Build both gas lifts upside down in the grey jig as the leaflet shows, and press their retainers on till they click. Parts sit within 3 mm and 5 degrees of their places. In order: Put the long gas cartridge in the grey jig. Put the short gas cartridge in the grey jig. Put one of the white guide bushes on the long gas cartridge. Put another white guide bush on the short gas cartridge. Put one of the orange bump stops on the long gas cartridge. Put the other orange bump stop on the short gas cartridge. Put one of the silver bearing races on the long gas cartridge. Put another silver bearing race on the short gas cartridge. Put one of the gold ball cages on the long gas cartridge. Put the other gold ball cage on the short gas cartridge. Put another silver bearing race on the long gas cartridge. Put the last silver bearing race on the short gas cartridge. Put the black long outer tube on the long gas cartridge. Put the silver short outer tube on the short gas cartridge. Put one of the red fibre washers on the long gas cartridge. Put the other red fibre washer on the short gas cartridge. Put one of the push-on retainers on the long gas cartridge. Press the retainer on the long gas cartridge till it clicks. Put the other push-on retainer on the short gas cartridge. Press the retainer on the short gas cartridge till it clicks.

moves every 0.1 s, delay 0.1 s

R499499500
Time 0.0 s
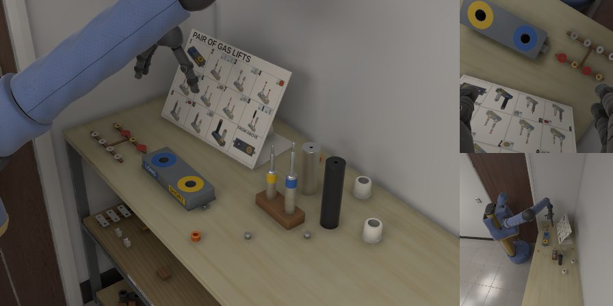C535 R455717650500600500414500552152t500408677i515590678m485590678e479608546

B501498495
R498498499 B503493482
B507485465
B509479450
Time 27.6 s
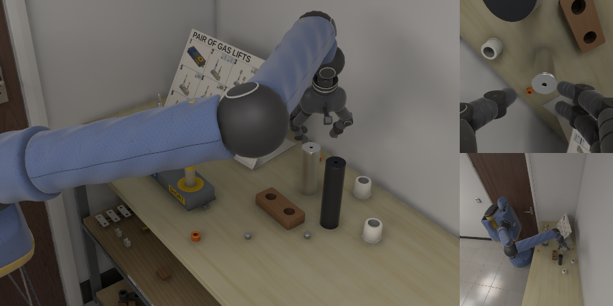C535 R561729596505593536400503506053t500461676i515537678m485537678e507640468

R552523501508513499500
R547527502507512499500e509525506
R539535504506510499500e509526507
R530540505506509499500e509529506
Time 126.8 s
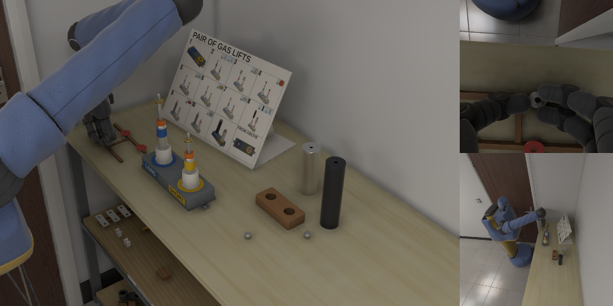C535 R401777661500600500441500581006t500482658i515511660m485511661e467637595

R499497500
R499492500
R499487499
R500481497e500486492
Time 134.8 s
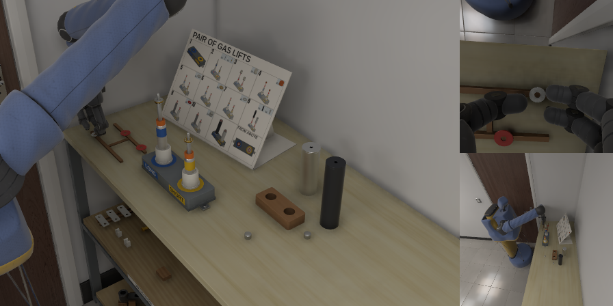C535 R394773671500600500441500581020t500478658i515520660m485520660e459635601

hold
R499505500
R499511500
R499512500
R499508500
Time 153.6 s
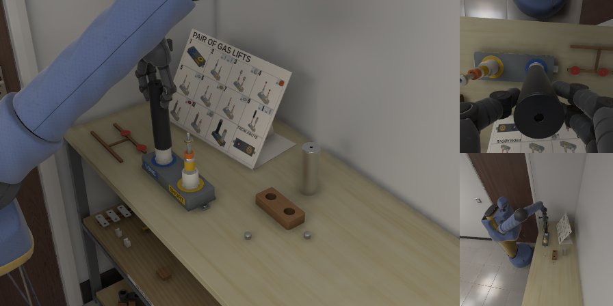C535 R451717626501600500441501581039t500469676i515530678m485530678e481595526

R499499500
R499501500
R499502501
R498503501
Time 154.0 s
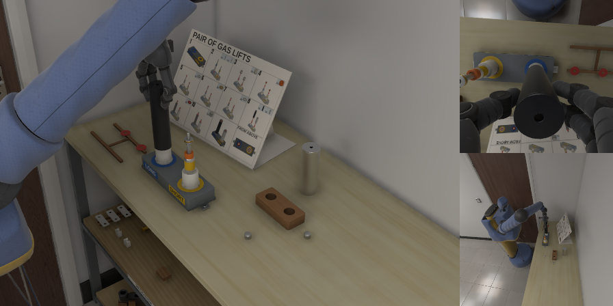C535 R451718626500600500441500581039t500469676i515530678m485530678e482596527

R498503500
R499504499
R499503500
R499503500
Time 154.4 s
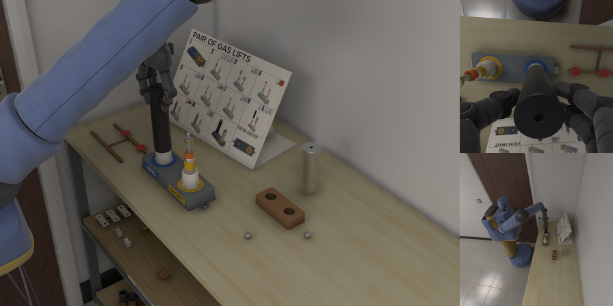C535 R451721626500600500441500581039t500469676i515530678m485530678e483597527

R498503500
R498504500
R498504500
R499502500
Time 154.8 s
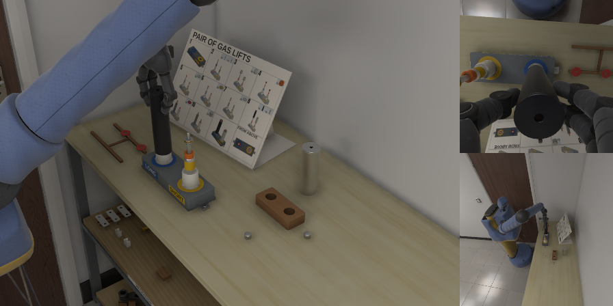C535 R451722626500600500441500581039t500469676i515530678m485530678e483598528

R499500500
R499500500
hold
hold
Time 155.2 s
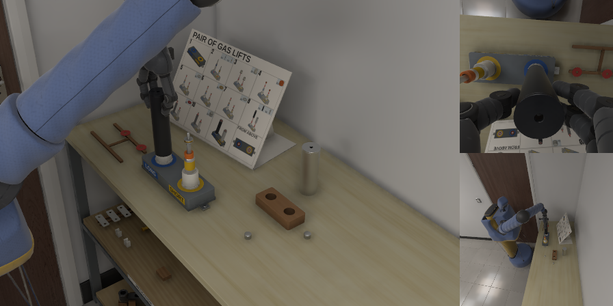C535 R451723626500600500441500581039t500469676i515530678m485530678e484599528

hold
Rt500526491i500477492
R498499500
hold
R498501500e500500500
R498503500
R498504500
R499504500
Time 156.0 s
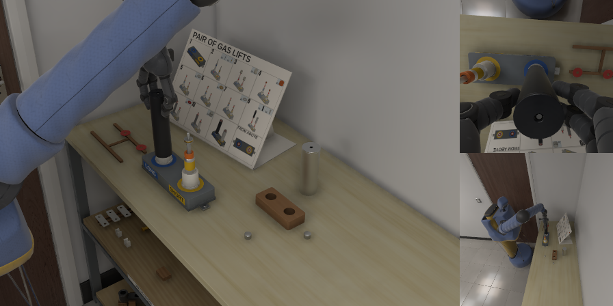C535 R451725626500600500441500581039t500469676i515530678m485530678e484599529

R499504500
R499503500
R499503500
R498503500
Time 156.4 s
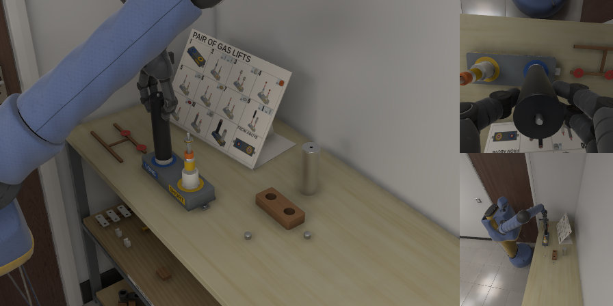C535 R451727626500600500441500581039t500469676i515530678m485530678e484600529

R498502500
hold
hold
R500500499501500501500
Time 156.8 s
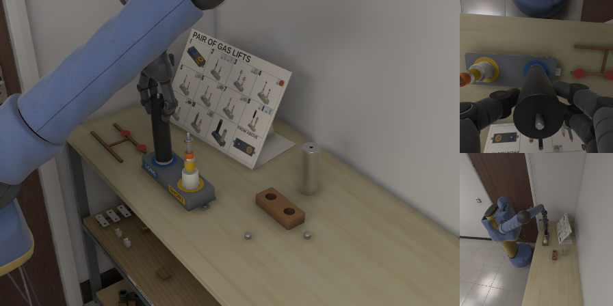C535 R451728626500600500441500581039t500469676i515530678m485530678e485600530

R502501498501500502500
R502501498500500502500
hold
hold
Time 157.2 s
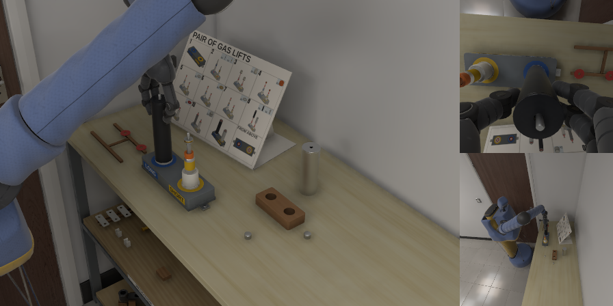C535 R452728625498600500441498581039t500469676i515530678m485530678e486602528

Rt500524492i500480493m500480493
Rt500511497i500491497m500491497
Rt500499500i500501500m500501500
Rt500498500i500501500m500501500
Rt500497500i500502500m500502500
Rt500497500i500503500m500503500
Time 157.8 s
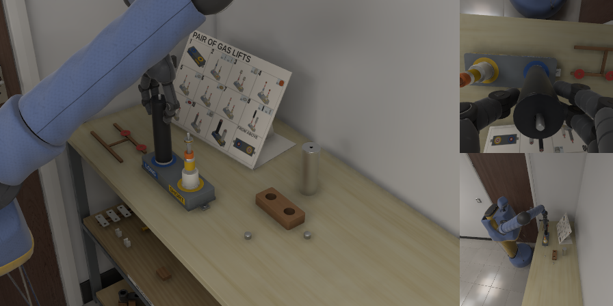C535 R452728625498600500441498581043t500466676i515532678m485532678e486602528

Rt500491500i500509500m500510500
Ri500509500
Ri500506500m500506500
hold
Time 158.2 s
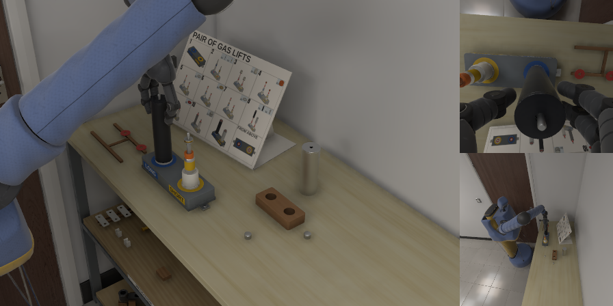C535 R452728625498600500441498581060t500458676i515540678m485541678e486602528

hold
R498490501
R498478500
R499468500e491485488
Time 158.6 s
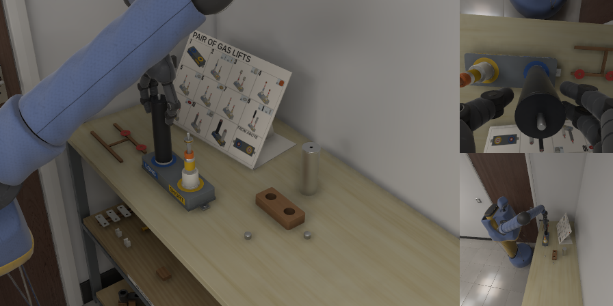C535 R452726625498600500441498581062t500457676i515541678m485542678e485600526

R499464500t500499500i500501500m500501500e489483488
R500468501e490486490
R503476502e494491493
R511482502e497495494
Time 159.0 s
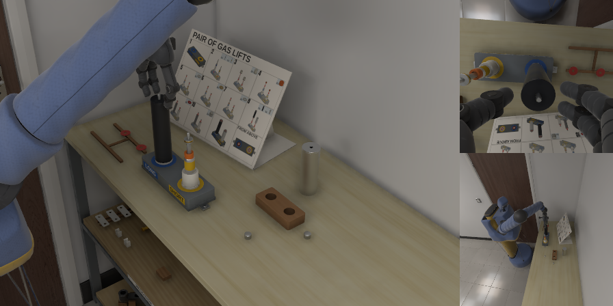C535 R452713625498600501441498581063t500457676i515542678m485542678e481594522

R521482502e498495492
R534486498e501498488
R545493494e505503486
R552500491500500499500e509507485
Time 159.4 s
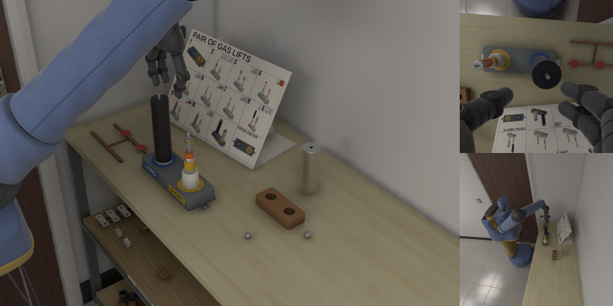C535 R464707625497600500441498581063t500457676i515542678m485542678e481593517

R553504489e510508486
R553506488e510509488
R551508487e510510490
R551510487500500498500e510511491
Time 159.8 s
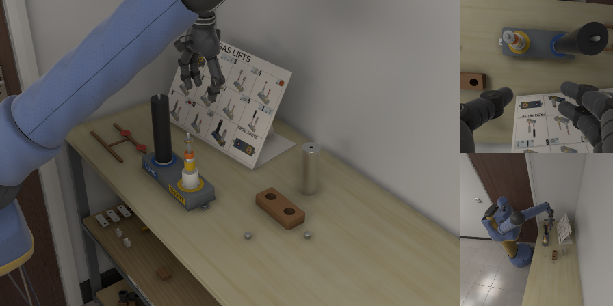C535 R487709620497600500441498581063t500457676i515542678m485542678e485596512

R552511487e510511493
R552512486e513516493
R552511486500500498500e519525492
R551513486e519525494
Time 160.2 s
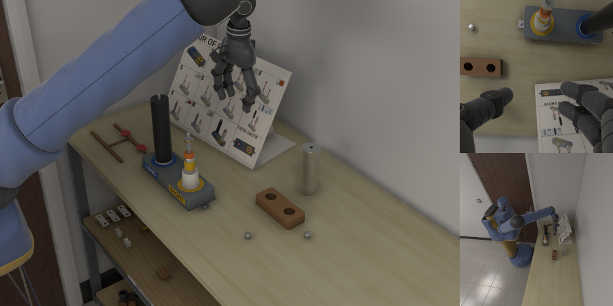C535 R509714614498600500441498581063t500457676i515542678m485542678e490603508

R551514485e514519497
R550513485
R549513486500500498500
R549515486
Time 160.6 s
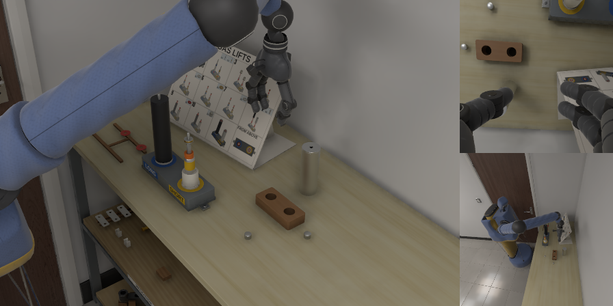C535 R531720608498600500441499581063t500457676i515542678m485542678e495610506

R549518487e515525504
R541520489e516528503
R530522492e514525504
R516519497500500498500
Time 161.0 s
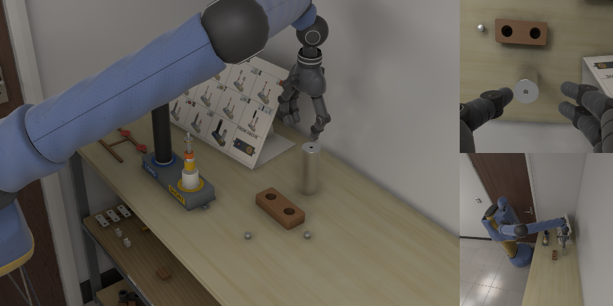C535 R550729602498600500441499581063t500456676i515542678m485542678e501619507

R505515500
R499509500
hold
R499499500
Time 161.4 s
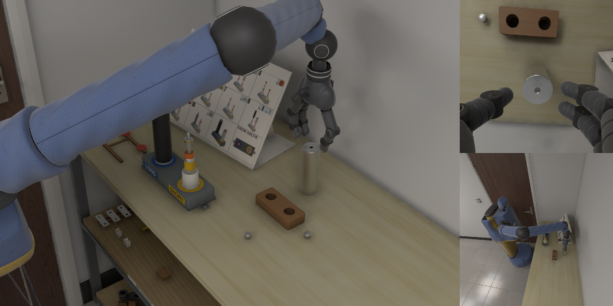C535 R553735602500600500441500581063t500456676i515542678m485542678e502622507

hold
hold
R498507500
R497520501
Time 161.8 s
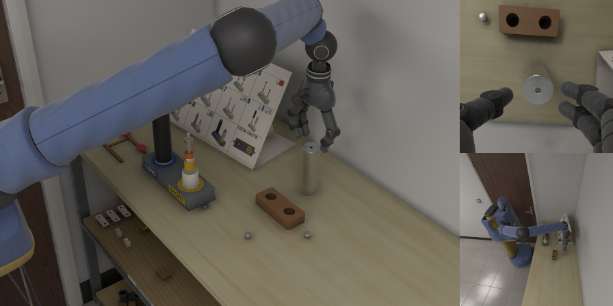C535 R553736602500600500441500581063t500456676i515542678m485542678e503622507

R498531500e514530500
R498535500e515533500
R499529499
R498518500
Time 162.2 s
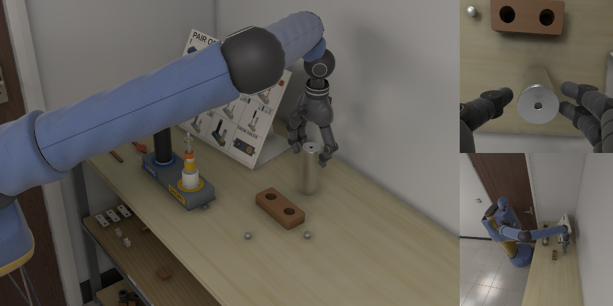C535 R553750602500600500441500581063t500456676i515542678m485542678e507632507

R498507501
hold
hold
Rt500501500i500499500m500498500
Rt500505500i500495500m500495500
